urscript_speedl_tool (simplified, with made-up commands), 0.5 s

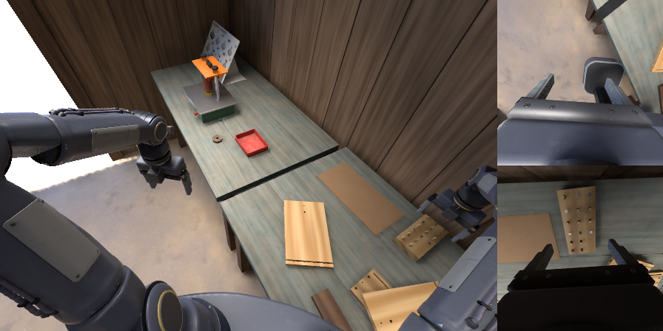R 621 707 357, -1 100 -1, 52 0 -85, 108. L -227 560 399, -1 100 0, 98 0 -21, 100. Base. Head 12 49. Camera 840, 0 76 65, 100 0 0

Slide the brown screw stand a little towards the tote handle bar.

right: speedl(in_tool([-0.001, 0.002, 0.103, 0.00, 0.01, -0.02]), a=5)
right: rq_move(6)
left: speedl(in_tool([0.000, 0.000, 0.000, 0.00, 0.00, 0.00]), a=5)
left: rq_move(23)
set_base([0.000, 0.000, 0.000])
set_head([0.00, 0.00])
